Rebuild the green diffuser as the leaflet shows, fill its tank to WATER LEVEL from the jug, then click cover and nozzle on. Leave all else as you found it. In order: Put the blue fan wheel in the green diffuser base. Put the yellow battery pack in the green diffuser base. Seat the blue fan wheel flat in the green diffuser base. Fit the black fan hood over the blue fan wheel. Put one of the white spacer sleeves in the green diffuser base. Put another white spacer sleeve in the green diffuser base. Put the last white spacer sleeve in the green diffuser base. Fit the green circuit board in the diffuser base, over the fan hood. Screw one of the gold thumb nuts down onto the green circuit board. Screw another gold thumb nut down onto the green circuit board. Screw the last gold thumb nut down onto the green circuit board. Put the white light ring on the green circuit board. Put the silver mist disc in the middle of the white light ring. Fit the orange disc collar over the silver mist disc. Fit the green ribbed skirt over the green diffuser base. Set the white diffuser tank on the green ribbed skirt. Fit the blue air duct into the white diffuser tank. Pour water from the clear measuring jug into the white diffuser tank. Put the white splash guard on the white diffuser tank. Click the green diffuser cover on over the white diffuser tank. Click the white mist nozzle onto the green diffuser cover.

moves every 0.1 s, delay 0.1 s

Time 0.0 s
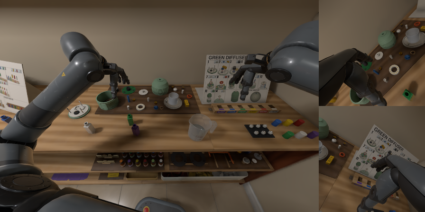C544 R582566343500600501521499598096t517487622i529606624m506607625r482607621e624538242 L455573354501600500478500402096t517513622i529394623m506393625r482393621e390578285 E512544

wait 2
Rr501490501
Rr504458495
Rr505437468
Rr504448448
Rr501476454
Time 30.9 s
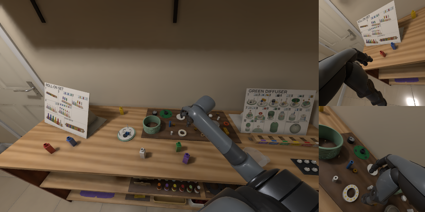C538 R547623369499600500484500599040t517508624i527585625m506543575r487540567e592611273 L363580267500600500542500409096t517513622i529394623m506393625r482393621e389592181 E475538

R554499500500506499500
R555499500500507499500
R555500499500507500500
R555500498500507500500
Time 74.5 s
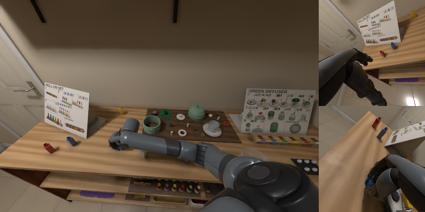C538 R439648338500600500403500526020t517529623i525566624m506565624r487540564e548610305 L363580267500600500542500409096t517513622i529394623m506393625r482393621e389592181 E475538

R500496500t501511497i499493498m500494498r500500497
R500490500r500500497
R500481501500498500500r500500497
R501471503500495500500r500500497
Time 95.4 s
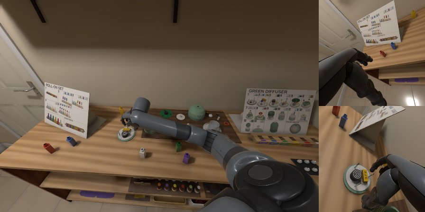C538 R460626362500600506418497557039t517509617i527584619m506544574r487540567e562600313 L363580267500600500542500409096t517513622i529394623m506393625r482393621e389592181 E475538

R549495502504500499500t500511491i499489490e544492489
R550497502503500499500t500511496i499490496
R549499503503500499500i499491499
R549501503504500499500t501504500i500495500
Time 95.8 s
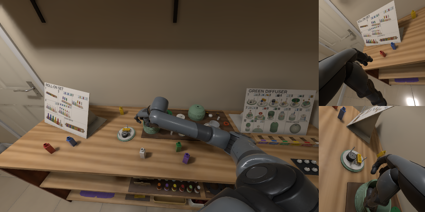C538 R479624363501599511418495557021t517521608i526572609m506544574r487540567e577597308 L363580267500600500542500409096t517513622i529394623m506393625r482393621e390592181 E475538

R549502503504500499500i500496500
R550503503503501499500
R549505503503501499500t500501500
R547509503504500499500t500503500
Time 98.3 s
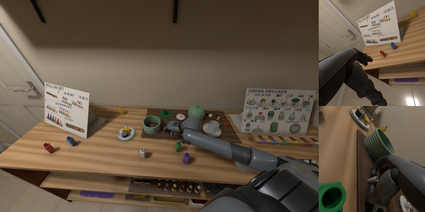C538 R520650365504597523418490557011t517528607i526566609m506544574r487540567e604594281 L363580267500600500542500409096t517513622i529394623m506393625r482393621e390592181 E475538

R500488500
R500489500
hold
R500499500
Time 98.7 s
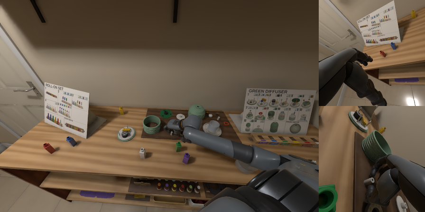C538 R520647365504597523418490557012t517526608i526566609m506544574r487540567e605592282 L363580267500600500542500409096t517513622i529394623m506393625r482393621e389592181 E475538

hold
hold
hold
Rt500505500i499495501
hold
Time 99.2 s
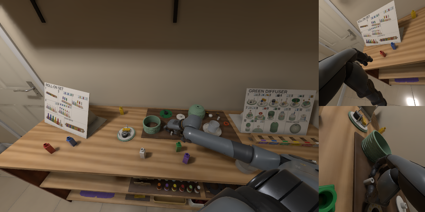C538 R520647365504597523418490557012t517526608i526566609m506544574r487540567e605592282 L363580267500600500542500409096t517513622i529394623m506393625r482393621e389592181 E475538

Ri499495500
Ri499494500
Rt500501500i499494500
Rt500501500i499495500
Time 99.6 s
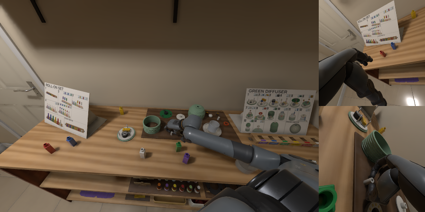C538 R520647365504597523418490557004t517531608i525560609m506544574r487540567e605592282 L363580267500600500542500409096t517513622i529394623m506393625r482393621e389592181 E475538

Rt500503499
Rt501501499i500498498r500500499
Rt501503498i500496497m500500497r500500497
hold
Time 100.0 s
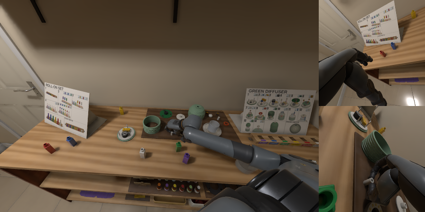C538 R520647365504597523418490557002t517532608i525556610m506544574r487540567e605592282 L363580267500600500542500409096t517513622i529394623m506393625r482393621e389592181 E475538

Rt500504498i499495498m500500497r500500497
Rt500504499i500496499m500500497r500500497
R500496500m500500497r500500497
R500488500m500500497r500500497
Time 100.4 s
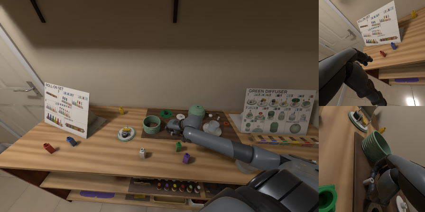C538 R520647365504597522418490557000t517533607i525554609m506544570r487540563e605592282 L363580267500600500542500409096t517513622i529394623m506393625r482393621e389592181 E475538

R496476500m500500497r500500497
R490465502500499500500
R478462504500497500500m500500497r500501498
R464466506500495500500
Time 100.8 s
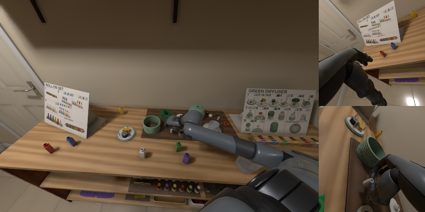C538 R518637365503597523418490556000t517533607i525554609m506544567r487540560e606588284 L363580267500600500542500409096t517513622i529394623m506393625r482393621e389592181 E475538

R455475507500493500500
R449483508500493500500r500501499
R447490509500493500500i500496498m500501499
R446495509500493501500r500501499
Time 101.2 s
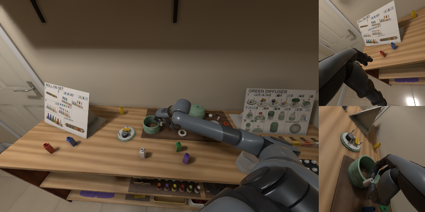C538 R496625368502597523412490547000t517533607i525554609m506544565r487542558e591591302 L363580267500600500542500409096t517513622i529394623m506393625r482393621e389592181 E475538

R447498508500493501500t501505499i499495498r500501499
R447500508500493500500m500500499
R446501508500494500500
R447503508501494501500
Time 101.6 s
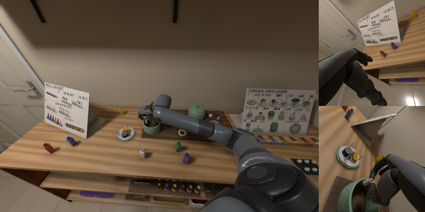C538 R472624372500597522408491538000t516533608i525554609m506545564r486543557e571594314 L363580267500600500542500409096t517513622i529394623m506393625r482393621e389592181 E475538

R447506509501493501500
R450509508500493501500
R457512507500495501500
R471516505501497501500
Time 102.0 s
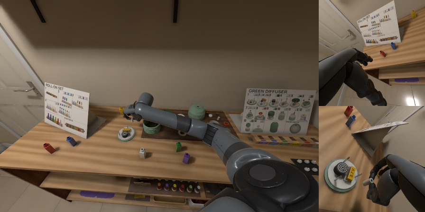C538 R449627376497597522404491528000t516533608i525554609m506545563r486543557e552594319 L363580267500600500542500409096t517513622i529394623m506393625r482393621e390592181 E475538

R485515503501498501500
R496508501
Ri500496498
Rt502503499i500498499m500500502r500499501
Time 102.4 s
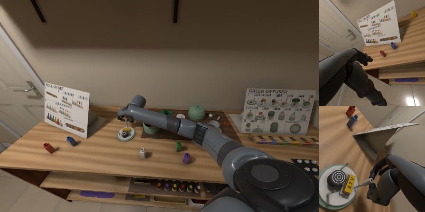C538 R443631377496597523404490526000t516533608i525554609m506545563r486543557e547594319 L363580267500600500542500409096t517513622i529394623m506393625r482393621e390592181 E475538

Rm500499503r500499502
R500503501500500502500m500499504r500499503
R501508502501500504500t501502499
R501510503501500504500
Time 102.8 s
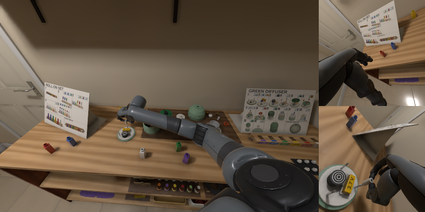C538 R443632377495597523404489526000t517533608i525554610m506544566r487542559e548595319 L363580267500600500542500409096t517513622i529394623m506393625r482393621e390592181 E475538

R499508503
R498506502
R499506500
R500505499
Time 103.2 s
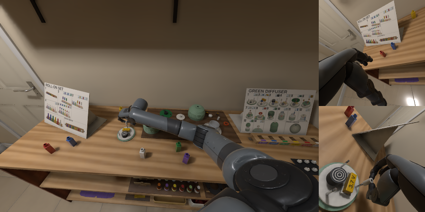C538 R443635378492597524404485526000t517533608i525554610m506544568r487542560e548597317 L363580267500600500542500409096t517513622i529394623m506393625r482393621e389592181 E475538

hold
hold
R501500500
hold
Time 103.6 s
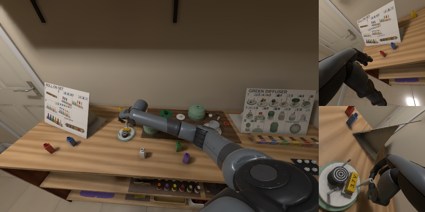C538 R443637378491597524404485526000t517533608i525554610m506544568r487542560e548597317 L363580267500600500542500409096t517513622i529394623m506393625r482393621e389592181 E475538

R500504500
R500510500
R500515500
R501517500
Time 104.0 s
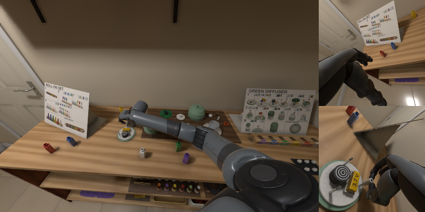C538 R443641378492597523404485526000t517533608i525554610m506544568r487542560e547598316 L363580267500600500542500409096t517513622i529394623m506393625r482393621e389592181 E475538

R501513500
R500506500
hold
hold
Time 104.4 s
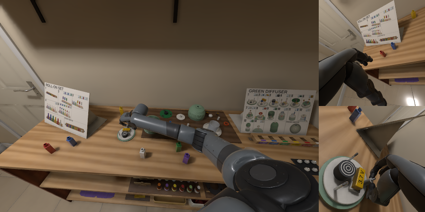C538 R443644378492597524404485526000t517533608i525554610m506544568r487542560e547599316 L363580267500600500542500409096t517513622i529394623m506393625r482393621e390592181 E475538

hold
hold
Rt500501499i500498499
Rt500501500i500499500
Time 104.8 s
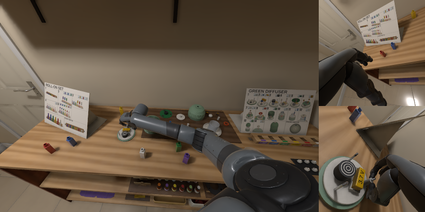C538 R443644378491597524404485526000t517533608i525554610m506544568r487542560e547599316 L363580267500600500542500409096t517513622i529394623m506393625r482393621e390592181 E475538

Rt500499500i500501500
Rt500498500i500502500
Rt500497500i500503500
Rt500497500i500503500
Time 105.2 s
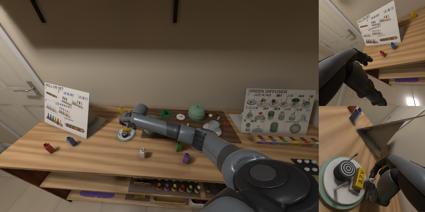C538 R443644378491597524404485526003t517531608i525556610m506544568r487542560e547599316 L363580267500600500542500409096t517513622i529394623m506393625r482393621e389592181 E475538

Rt500493500i501510499m500500503r500499503
Rt500495500m500500505r500499504
Rt500498500m500500505r500499505
Rm500500504
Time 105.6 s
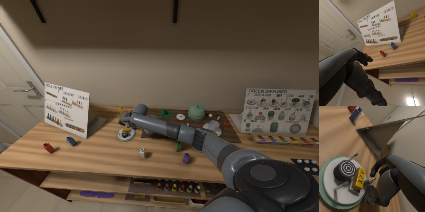C538 R443644378491597524404485526013t517525608i526566609m506544572r487541564e547599316 L363580267500600500542500409096t517513622i529394623m506393625r482393621e389592181 E475538

Rt500501500r500500503
Rm500500502
R500499500r500500501
hold
R500494500
R500487500
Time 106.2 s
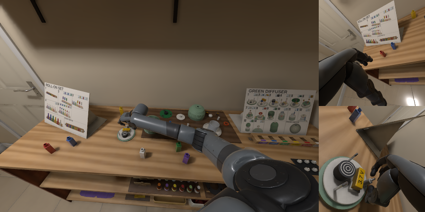C538 R443644378492597524404485526013t517526608i526566609m506544575r487541567e547599316 L363580267500600500542500409096t517513622i529394623m506393625r482393621e389592181 E475538

R505478500500502500500
R513468500500505500500
R525466500500509500500
R539473501499513499500
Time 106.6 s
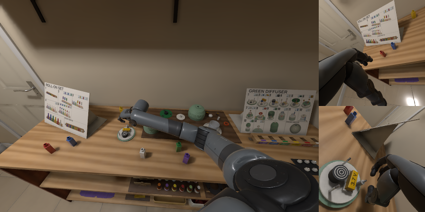C538 R446634378492597524406485529013t517526608i526566609m506544575r487541567e551598317 L363580267500600500542500409096t517513622i529394623m506393625r482393621e390592181 E475538

R549482501499516499500
R552489501500517499500
R553494502500517499500
R554497502499517499500
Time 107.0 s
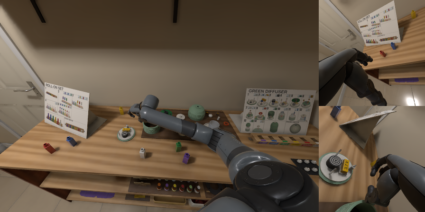C538 R465625378498597525414486550013t517526608i526566609m506544575r487541567e565599313 L363580267500600500542500409096t517513622i529394623m506393625r482393621e389592181 E475538

R553500502499516499500
R554501502499516499500
R554501502499516498500
R554500502499516498500e529494482
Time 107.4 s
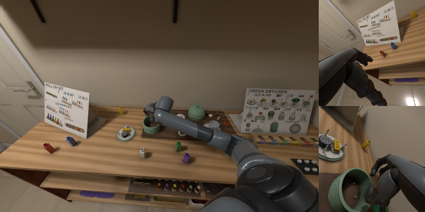C538 R492624379505597523432487572013t517526608i526566609m506544575r487541567e583599303 L363580267500600500542500409096t517513622i529394623m506393625r482393621e389592181 E475538

R553500502500516499500e528493481
R554501502500517499500
R554501502499517499500
R553501502499516499500
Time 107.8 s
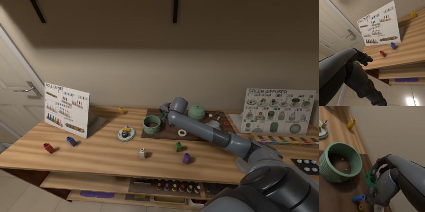C538 R516625380512597521452488587013t517526608i526566609m506544575r487541567e595596294 L363580267500600500542500409096t517513622i529394623m506393625r482393621e390592181 E475538

R553503502499516499500
R553506502499517499500
R552511502500517499500
R548517502500516499500
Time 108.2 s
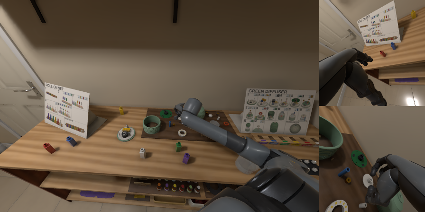C538 R540626381517597516475489596013t517526608i526566609m506544575r487541567e602595284 L363580267500600500542500409096t517513622i529394623m506393625r482393621e389593181 E475538

R537522502499513499500
R523524501499508499500
R510519500500504499500
R503510500e501500499
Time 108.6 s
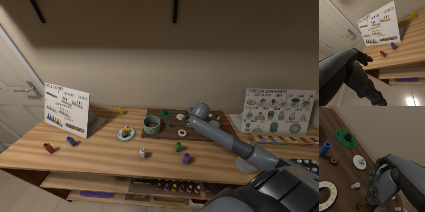C538 R554635381519597512490490599013t517526608i526566609m506544575r487541567e602597280 L363580267500600500542500409096t517513622i529394623m506393625r482393621e389593181 E475538

hold
hold
hold
R496506500
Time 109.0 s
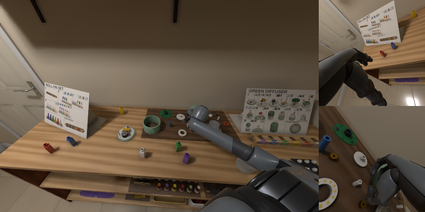C538 R555637381520597512491490599013t517526608i526566609m506544575r487541567e603597280 L363580267500600500542500409096t517513622i529394623m506393625r482393621e389592181 E475538

R493514499
R493522499
R495526499
R497525499
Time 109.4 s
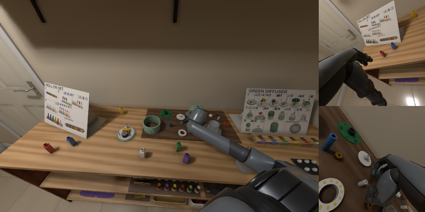C538 R552644381520597512491490599013t517526608i526566609m506544575r487541567e600601279 L363580267500600500542500409096t517513622i529394623m506393625r482393621e389592181 E475538

R499519500
R500511500
hold
Rt501500501
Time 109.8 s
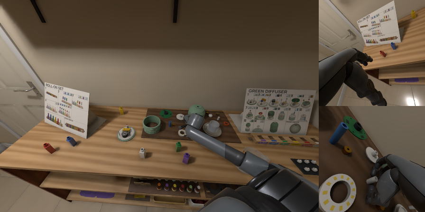C538 R551650381520597512491489599012t516527607i526566609m506544575r487541567e599603279 L363580268500600500542500409096t517513622i529394623m506393625r482393621e390592181 E475538

hold
R501502500
R501495500
R500488500t502499501
